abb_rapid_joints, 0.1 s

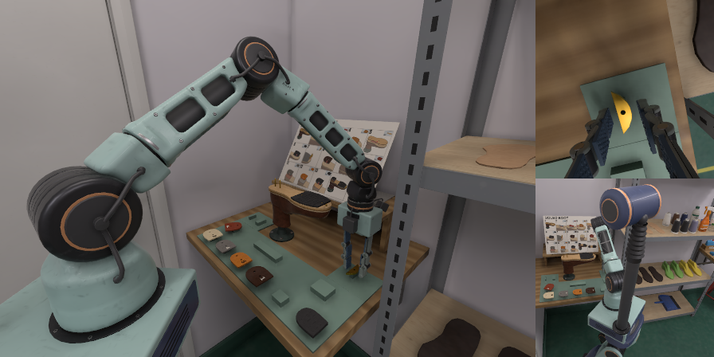R joints 35 54 -28 90 33 44 -32, 351 -448 825, 0 -1 -100, -71 -70 1, 36. Torso joints 375. Base. Camera -234 -275 1284, 94 11 -32, 10 -99 -4
MoveAbsJ [34.9,54.4,-28.2,90.0,33.4,43.6,-32.2], vmax, fine, tool0;
g_MoveTo 35.9;
Set_torso [375.4];
Set_base [0.0,0.0,0.0];

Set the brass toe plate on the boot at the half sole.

MoveAbsJ [34.8,54.4,-28.2,89.9,33.4,43.6,-32.1], vmax, fine, tool0;
g_MoveTo 9.9;
